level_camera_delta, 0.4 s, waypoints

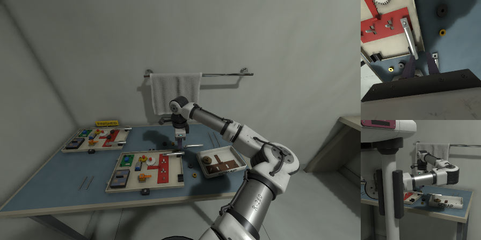R -4 454 451, 1 100 0, -8 0 100, 28. Base. Camera 520, 0 56 83, 100 0 0

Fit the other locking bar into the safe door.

R570517546500500500500 B500500500
